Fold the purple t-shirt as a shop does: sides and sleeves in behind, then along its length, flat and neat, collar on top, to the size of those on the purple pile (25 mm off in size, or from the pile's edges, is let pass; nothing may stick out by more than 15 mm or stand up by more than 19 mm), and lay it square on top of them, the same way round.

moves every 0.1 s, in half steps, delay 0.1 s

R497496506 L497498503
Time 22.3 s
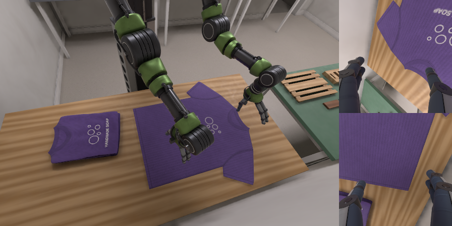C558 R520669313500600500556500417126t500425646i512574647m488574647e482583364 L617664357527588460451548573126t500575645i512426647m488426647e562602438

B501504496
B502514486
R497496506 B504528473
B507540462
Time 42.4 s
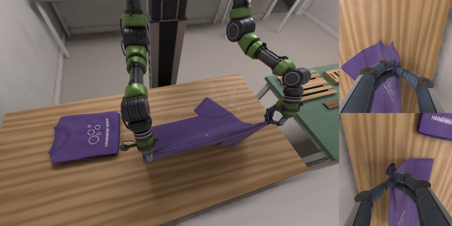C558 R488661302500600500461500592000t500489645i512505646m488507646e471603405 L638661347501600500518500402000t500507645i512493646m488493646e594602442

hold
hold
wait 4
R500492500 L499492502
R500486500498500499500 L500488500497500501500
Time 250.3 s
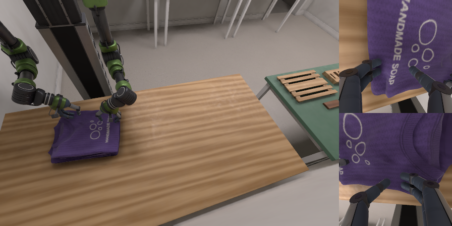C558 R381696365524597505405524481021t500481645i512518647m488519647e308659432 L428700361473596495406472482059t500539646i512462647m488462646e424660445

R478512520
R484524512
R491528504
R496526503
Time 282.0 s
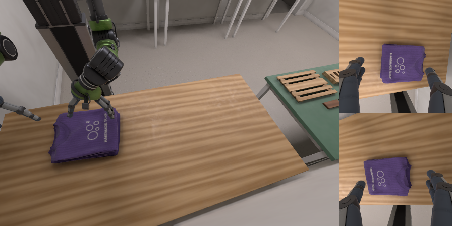C558 R370636318520597486404517478126t500425645i512574646m488574646e322621398 L434636331487597480403483484126t500575645i512426647m488426646e433618420

hold
hold
R501498503
hold
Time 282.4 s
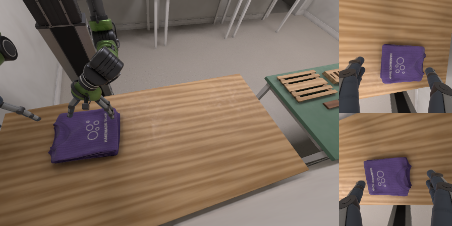C558 R370636318520597486404517478126t500425645i512574646m488574646e322621398 L434636330487597480403483484126t500575645i512426647m488426646e433618420

hold
hold
hold
hold
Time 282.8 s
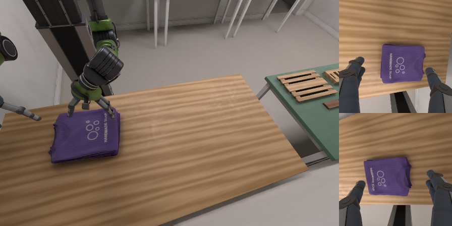C558 R370636318520597486404517478126t500425645i512574646m488574646e322621398 L434636331487597480403483484126t500575645i512426647m488426646e433618420

hold
hold
hold
hold
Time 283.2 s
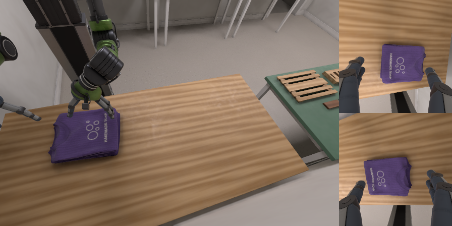C558 R370636318520597486404517478126t500425645i512574646m488574646e322621398 L434636330487597480403483484126t500575645i512426647m488426646e433618420

done
